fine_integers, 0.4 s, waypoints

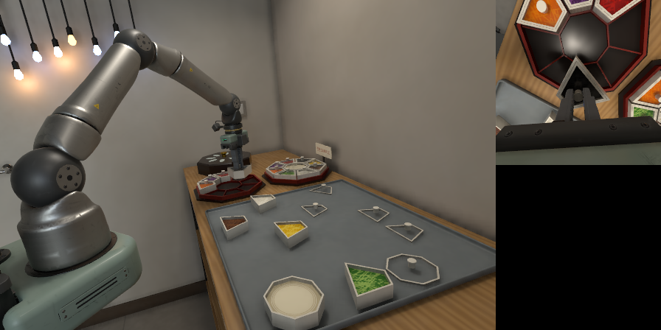R 638 -7 934, -1 -1 -100, 100 -3 -1, 14. Camera -183 -610 1208, 80 54 -26, 53 -84 -12
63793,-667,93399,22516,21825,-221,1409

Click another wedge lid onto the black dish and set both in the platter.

72997,6490,92975,26515,16634,-158,32
